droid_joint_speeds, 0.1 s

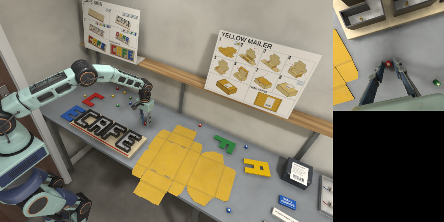R joints 24 70 3 56 -4 54 -21, 629 -252 804, -1 0 -100, 0 100 0, 32. Torso joints 394. Base. Camera -151 -836 1760, 66 36 -66, 52 -85 5

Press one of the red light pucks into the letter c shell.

[0.00, 0.00, 0.00, 0.00, 0.00, 0.00, 0.00, 0.76, 0.000, 0.000, 0.000, 0.00]
